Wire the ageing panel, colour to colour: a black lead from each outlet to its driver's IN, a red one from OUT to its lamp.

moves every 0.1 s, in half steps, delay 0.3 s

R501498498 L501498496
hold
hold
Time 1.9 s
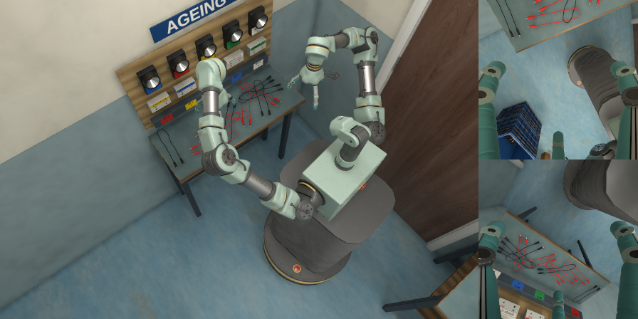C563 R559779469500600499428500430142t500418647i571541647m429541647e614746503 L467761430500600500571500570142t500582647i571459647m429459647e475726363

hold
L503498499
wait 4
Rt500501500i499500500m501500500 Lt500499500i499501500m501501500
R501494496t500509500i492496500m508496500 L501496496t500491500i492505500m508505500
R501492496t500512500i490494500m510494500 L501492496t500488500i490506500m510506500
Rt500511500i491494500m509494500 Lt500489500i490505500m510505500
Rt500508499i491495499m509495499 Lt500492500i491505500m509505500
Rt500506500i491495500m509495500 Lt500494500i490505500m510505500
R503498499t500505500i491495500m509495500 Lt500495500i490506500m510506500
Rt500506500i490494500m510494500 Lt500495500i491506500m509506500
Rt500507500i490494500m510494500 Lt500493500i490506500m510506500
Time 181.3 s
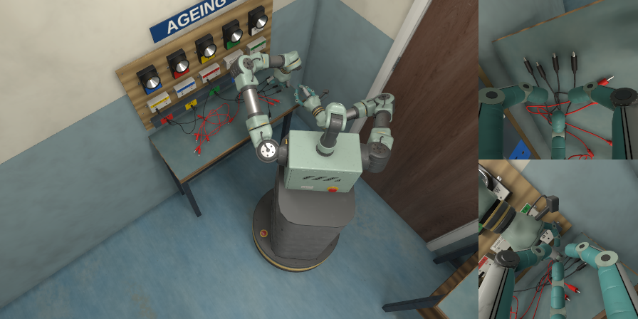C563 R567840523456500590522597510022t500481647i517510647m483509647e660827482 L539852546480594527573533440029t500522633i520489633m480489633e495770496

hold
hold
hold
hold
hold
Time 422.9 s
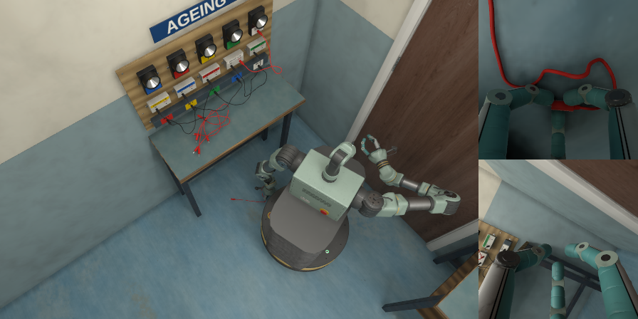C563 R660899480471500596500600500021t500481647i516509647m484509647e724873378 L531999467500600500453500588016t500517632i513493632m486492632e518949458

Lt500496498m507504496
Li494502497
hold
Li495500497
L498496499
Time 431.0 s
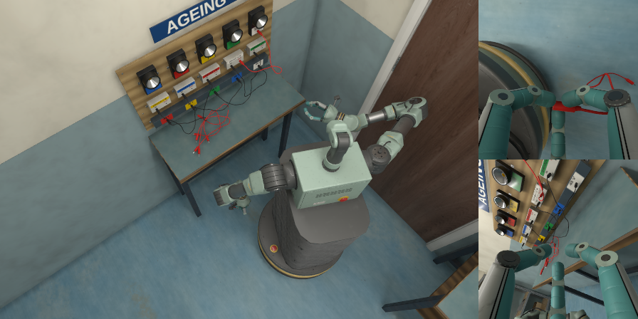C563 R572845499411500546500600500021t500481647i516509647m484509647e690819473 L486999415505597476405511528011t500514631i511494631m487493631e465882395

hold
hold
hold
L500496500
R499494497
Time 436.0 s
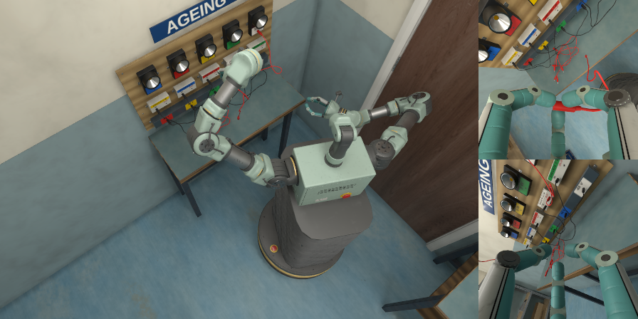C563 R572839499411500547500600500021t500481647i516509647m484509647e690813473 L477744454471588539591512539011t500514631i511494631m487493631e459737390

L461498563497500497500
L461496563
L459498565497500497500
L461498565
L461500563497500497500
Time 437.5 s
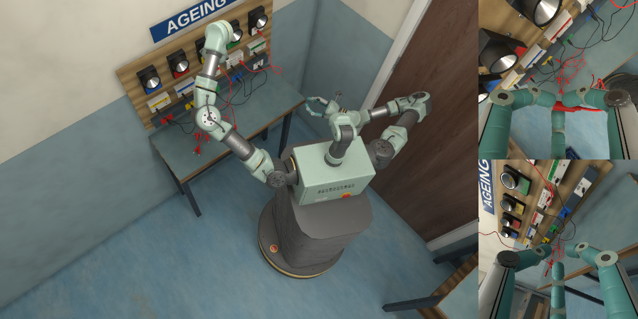C563 R572839499411500546500600500021t500481647i516509647m484509647e690812473 L461758487479594528592509537011t500514631i511494631m487493631e458744415

R465496497495500503500 L553608519484512491500
R445494495494500505500 L553610519484512491500
R422494494492500504500 L554610521486512491500
R408492494490502505500e400514565 L555610524486510491500e496568560
R397492493488502505500 L558606529488510492500
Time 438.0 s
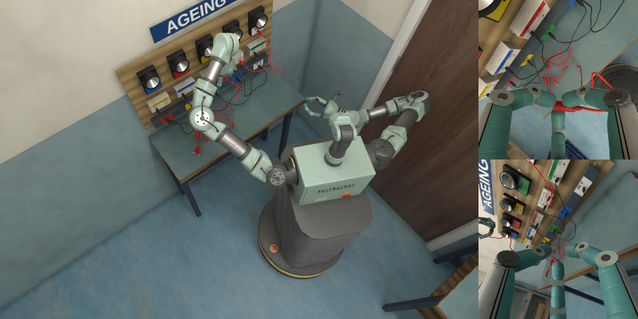C563 R569838499411500546499600498021t500481647i516509647m484509647e685813477 L471784491487598517595508531011t500514631i511494631m487493631e452758424

R395492492487502507500 L561604534490510493500
R395492492487502507500 L562602536490510493500
R395492492489502507500 L564602537492508493500
R395492492489502507500e384514535 L564602537492508493500
R395492492489500507500e385512527 L564600537492508493500
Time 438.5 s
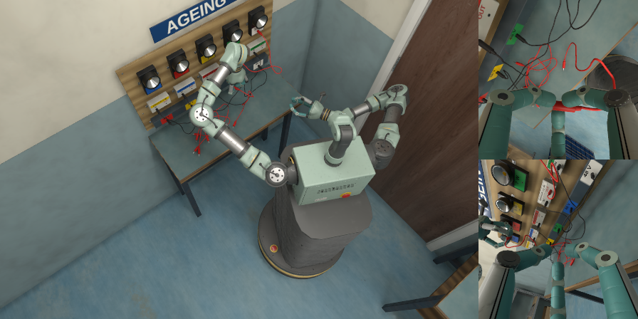C563 R549837499412500547495599490021t500481647i516509647m484509647e663817489 L483807497493599509597505523011t500514631i511494631m487493631e452771436

R403490495489500507500e393508519 L560594536492508493500
R411492495490500505500e410514512 L555586532494506494500
R432492495491502503500 L545566525495506496500
R453494496 L533546517
R477496495 L518524508
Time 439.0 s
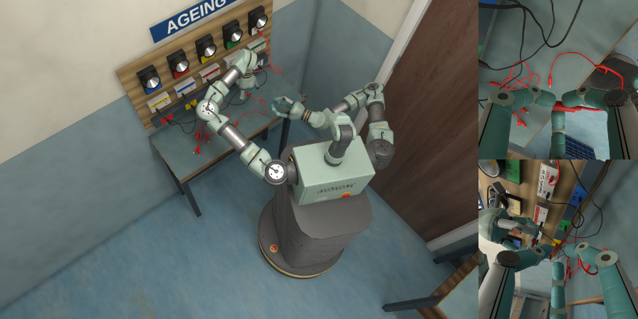C563 R526836498412500548490598482021t500481647i516509647m484509647e639821495 L496829505498600502599501517011t500514631i511494631m487493631e458784448

R491498495499500502500
R499498497 L504500499501500498500
hold
hold
R503496499
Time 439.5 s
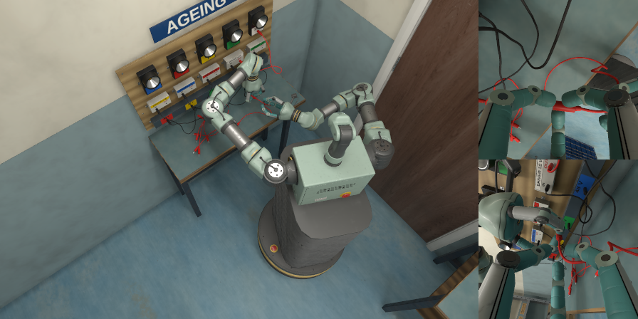C563 R518836497413500548488597479021t500481647i516509647m484509647e633822495 L501838508499600500599501515011t500514631i511494631m487493631e460788452

hold
hold
R505496497 L503496497i495499498
hold
hold
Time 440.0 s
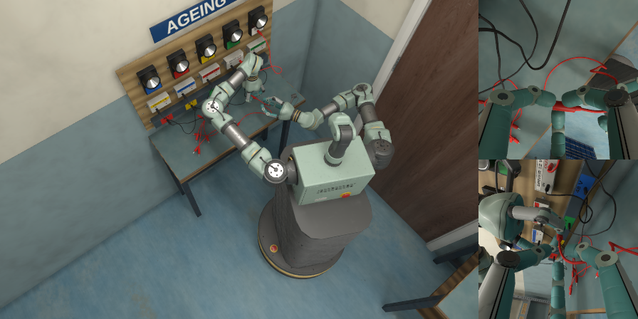C563 R518836497412500548488597479021t500481647i516509647m484509647e633822495 L502838508500600500599500514011t500514631i511494631m487493631e460788452

hold
R490496505487500489500
R477496512474500481500
R462492520474500481500
R457496522483500486500
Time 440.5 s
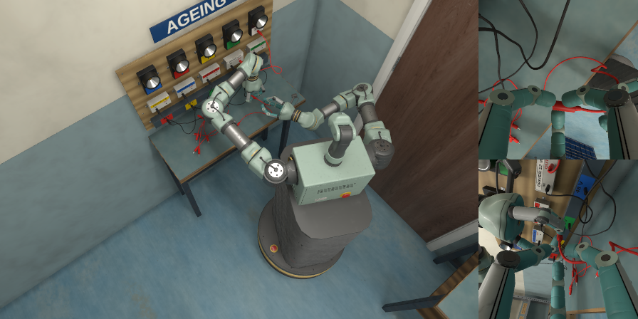C563 R518836497413501548489597477021t500481647i516509647m484509647e633822495 L502838508500600500599500514011t500514631i511494631m488493631e460788452

R457496522
R463496524t500505500i496498500m504498500
R471496520t500506500m505497500
R480496517t500506500i495497500m505497500
R489496509t500506500i495497500m505497500
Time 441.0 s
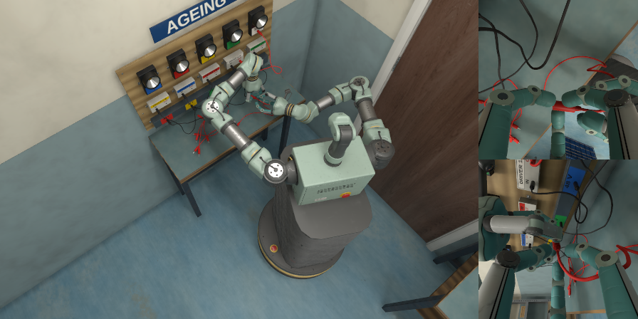C563 R509836502413515547498594466020t500482647i516509647m484509647e625812496 L502838508500600500599500514011t500514631i511494631m488493631e460788452

Rt500501500i495497500m505497500
Rt500500499i500499499m505497499 Li494500497
Rt500505498i496497498m505497498 Li493500497m507504495
Rt500509497i491494495m508495495
Rt500512495i487492493m512493492
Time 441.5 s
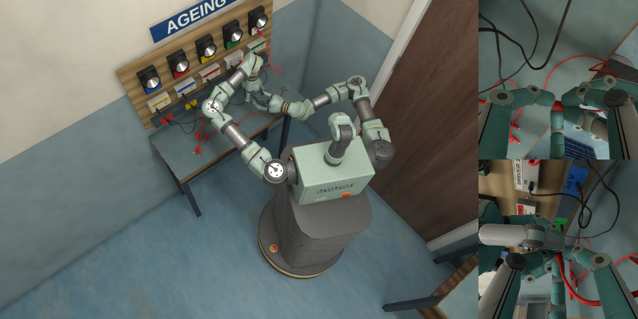C563 R506836505413515547498594466009t500487647i512507648m490505648e623811496 L501838508500600500599500514011t500513631i512494632m488491631e460788452

hold
R502498501
Li493500496
hold
hold
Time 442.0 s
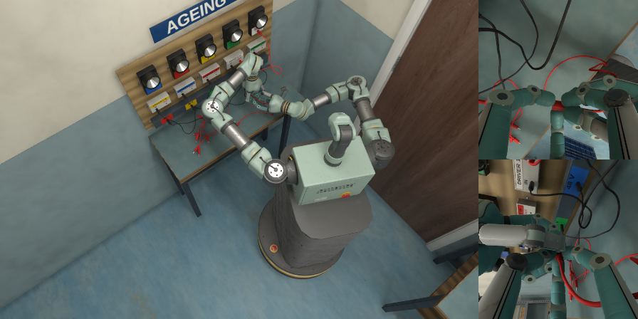C563 R506836505413515547498594466007t500489647i511508647m491505647e623811496 L502838508500600500599500515011t500513631i511494632m488492631e460788452

Li496500498m504502498
Li500500501m501500500
Lt500502500i501499500m499499500
Lt500503500i502498500m498499500
Lt500505500i503498499m497498499
L503496497t500508501i507496500m494497500
Lt500509502m492497501
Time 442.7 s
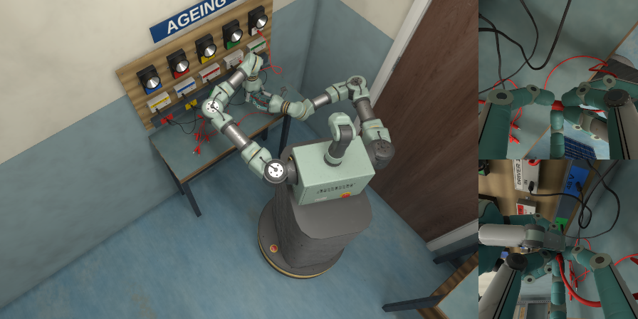C563 R506836505413515547498594466007t500489647i511508647m491505647e623811496 L502838508500600500599500515014t500514631i513493632m487490632e460788452

Lt500508502m494499501
Rt500508496i491493495m508495495 Lt500506502m498500501
hold
hold
Lt500501501m501501500
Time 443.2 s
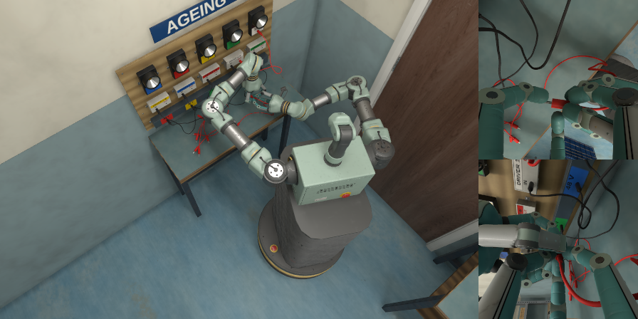C563 R506836505413515547498594466007t500489647i511508647m491505647e623811496 L502838508500600500599500514031t500524632i520489632m479488632e460788452

L500496500t500500501
L493492502t500499501
L489482503
L487468502t500498500
L492452493499496502500
L502442480499490502500t500498499
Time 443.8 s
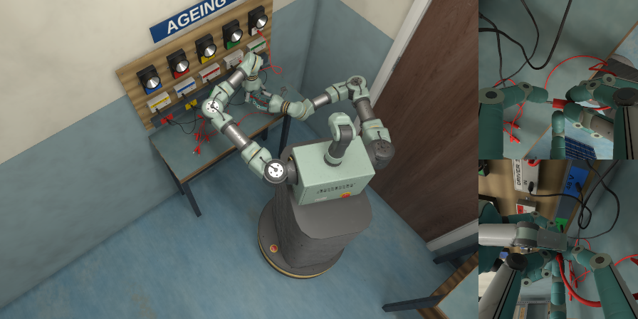C563 R506836505413515547498594466007t500489647i511508647m491505647e623811496 L501837509500600500599500514031t500526634i520489633m480489632e460788452

L511450464500472500500t500498499
L512470449500446500500
L507498439500418500500e472528481
L499518437500398500500
Rt500508496i490493494m510494494 L492532439500388500500
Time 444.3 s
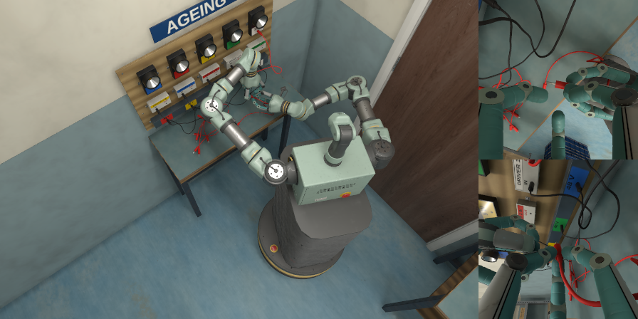C563 R506836505413515547498594466007t500489647i511507647m491505647e623811496 L500828505500600500597500524030t500523633i520489633m480489632e460782450

Rt500509496i489492494m511493494 L487538448498384499500
Rt500510495i488491493m512493493 L480542462497384501500
Rt500507496i491493495m509495495 L477542478497384501500
L472546495499382502500
L470548509500382500500e492562498
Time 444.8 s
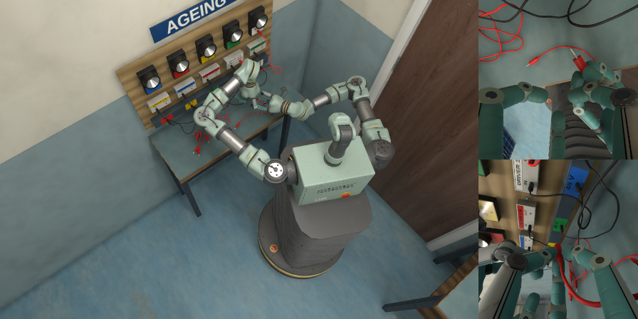C563 R506836505413515547498594466007t500490647i511508647m491506647e623812496 L498834493501600500546500589029t500522633i520489632m480489632e451792443

Rt500508497 L465552518500382500500
L464552520500382500500e497554497
L467554517499384502500e497548495
L476554509499384502500e496542492
R499490491499500502500t500509496i487493494m507492495 L485554502499382502500m497502501e498542493
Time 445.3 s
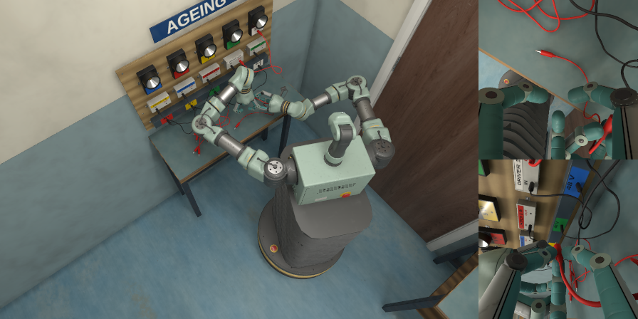C563 R506836505413516548498594466007t500490647i511508647m492506647e623811496 L491844495501600500462501592029t500522633i520489633m482488632e449804441

Rt500509495i484493492m504489495 L492558493499380504500m496502501e500544494
R507494498502502501500t500509495i486494493m506491495 L493552489499384504500e499540491
R523494505504504499500t500508496i488494494m505492496 L493550487499388502500e497540489
R552490514511510497500 L493542487500402500500e497532489
R585482524518516497500 L497532489500424500500e495522488
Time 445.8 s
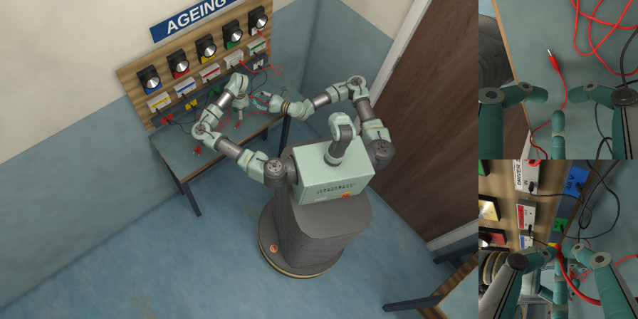C563 R506836505413515548498594466007t500490647i513507648m494507646e623811496 L486856495500600500405500531029t500522633i520489633m480489633e448813439

R616478532526522496500m506493496e584490499 L498516493502452501500
R637474539531524495500
R646472544533526494500 L503500499
R646472550532528493500t500509495m507493495
R636468562527528494500t500510495i487493493m509492494
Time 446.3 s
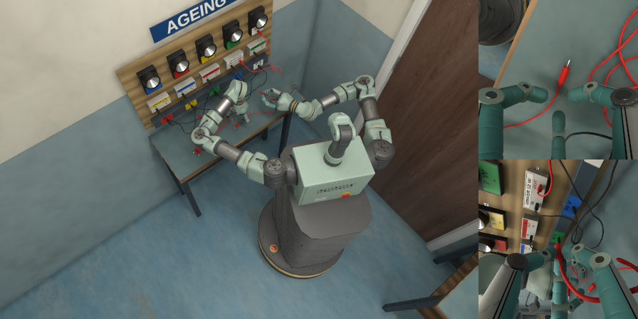C563 R521833510419511557497597477007t500489647i512507648m493507646e632811496 L485863493500600500402500481030t500523633i520489633m480489633e447817436

R620464578521528494500i488493494m507493495e593476477
R597460598514526496500t500508496i489494494m506493496e571460480
R569460614507524498500e542456488
R529464622502520501500e502464501
R484474623i490494495e460476513
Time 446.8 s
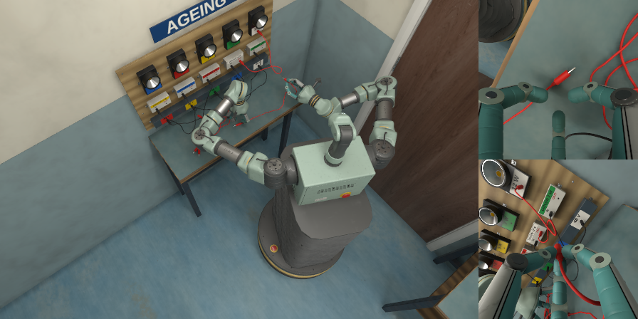C563 R552826526433501575500600499007t500489647i512507648m493507646e658807492 L485863493500600500402500479030t500523633i520489633m480489633e447818436

R446484613500508500500e426480523
R417494598t500510496i489493494m508493495
R399494573t500511495i488493493m509493494
R390494549i486492492m510492493
R393496533t500511494 L501496496
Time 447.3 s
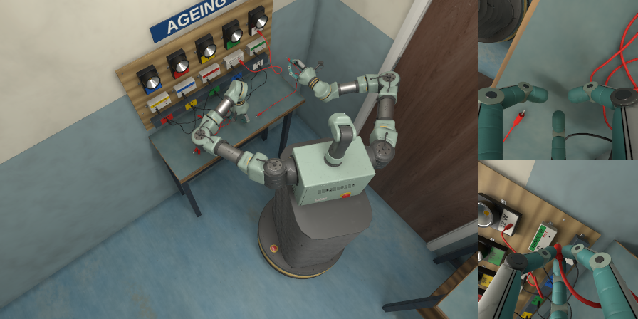C563 R550822552441500581500600500007t500489647i512507648m493507646e651801494 L485864494500600500402500479030t500523633i520489633m480489633e447818436

R404498526
R428498523
R454498521
R479496514t500510495i488493493m508493495
Rt500508496i490494495m506493496
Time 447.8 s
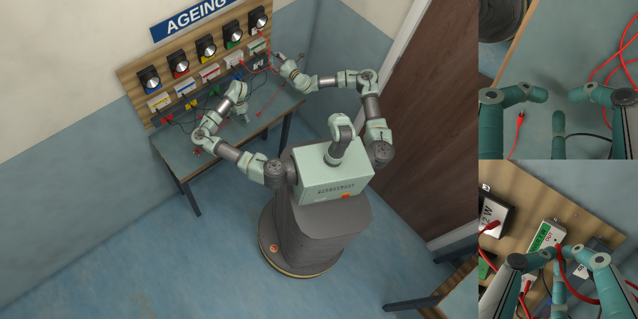C563 R528821561441500581500600500006t500489647i512507647m493507646e629802497 L485863493500600500402500479030t500523633i520489633m480489633e446818436

R500496500
hold
hold
hold
hold
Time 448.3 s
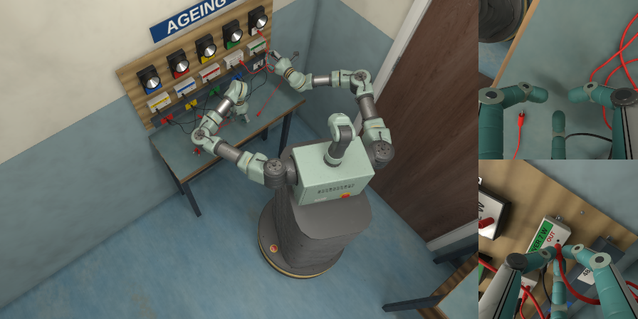C563 R525821563441500581500600500007t500489647i512507648m493507646e625802497 L485863493500600500402500479030t500523633i520489633m480489633e446818436

Rt500510495i488493493m509493494
Rt500515492i482489489m514489490
Rt500517490i479488486m517487487
hold
Rt500517491i479488486
hold
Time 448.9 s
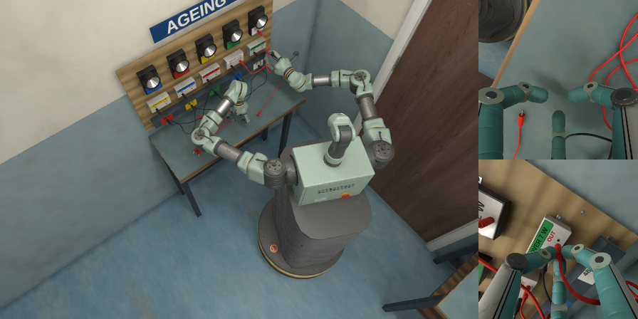C563 R525821563441500581500600500006t500489647i511507647m493506646e625802497 L485863493500600500402500479030t500523633i520489632m480489633e446818436

hold
R497496501493504496500 L513500504500496500500
R492494504486506491500 L526504512500492500500
R489492507487506489500 L549510524500486500500
R490496512 L565516533499482502500e547506559
R491498514 L579518542499478502500e555506565
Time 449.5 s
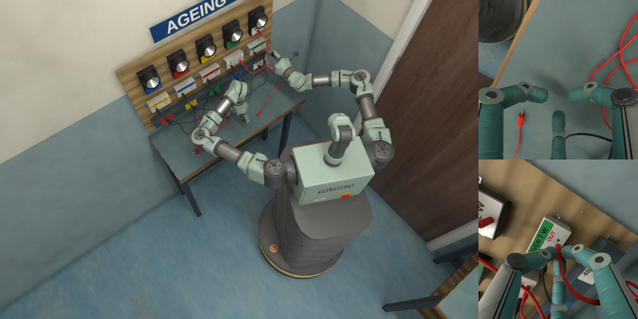C563 R524821564442503581501600498006t500490647i511507647m494506646e623800497 L486864494500600500402500478030t500523633i520489632m480489633e447819437

R491500514 L582520545499476502500
R490500518 L581520542500476500500e561510561
R484500524t500519489i477486484m519486486 L572526537500478500500e555512551
R478502531t500521488i474485482m521485484 L552530529501484498500
R473504533t500523486i472484479m522484482 L531536520501490498500
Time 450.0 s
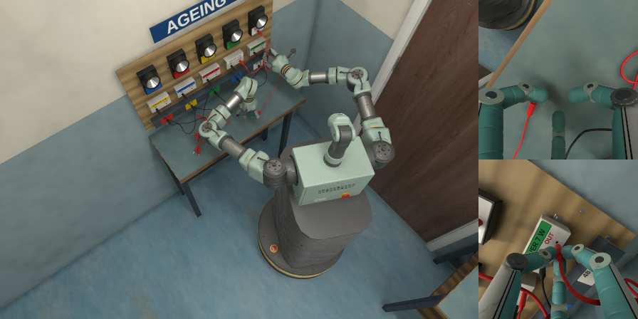C563 R522821566444509582505600493005t500490647i511507647m494506645e620797496 L500867502499600500407499464030t500523633i520489632m480489633e458820449

R475506526500500500500i471484479m521484483 L512534510
R492500518m517487486 L503526503t500496500i496502500m504502500
R513494500i480483483 L503514499t500495500m505502500
R528490484 L506506495t500495500i496502500m505502500
R526490485t500503501i500495502m497501505 Lt500496500i496502500m505502500
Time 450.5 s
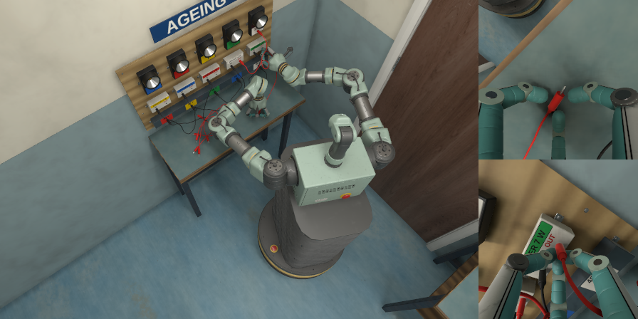C563 R517822570443509582505600493000t500492646i504507644m499501642e614798496 L509875507500600499410500455029t500522633i520489632m480489633e464824454

R520492490m493504505 Lt500497500i496502500m505502500
Rt500505500i498493501 L501502496t500497500i496502500
Rt500502498i495491498 L501502498t500496500i500499500m500499500
Rt500504497i495491497m500500501 Lt500500499i498501499m501500499
R510496503t500514493i487487490m512493493 Lt500499498i496503497m504502497
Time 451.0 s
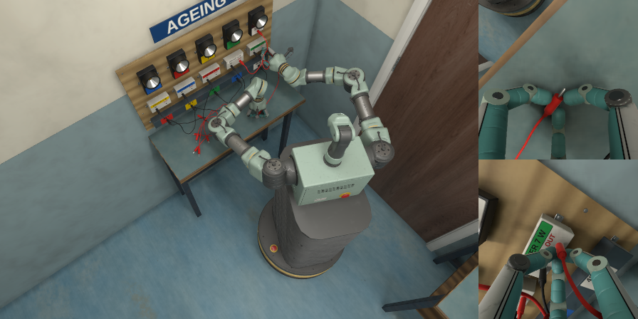C563 R519821568443509582505600493001t500490649i506510649m496503645e617798496 L509876507500600500410500456016t500516633i514492633m487493633e464825454

Rt500522488i478482481m522488484 Lt500498498i493505496m507504496
Rt500526484i474479475m526486479 Lt500496498i492504496m507504496
hold
Rt500523485i476480477 Lm504501498
Ri477480478 Li494504497m504500499
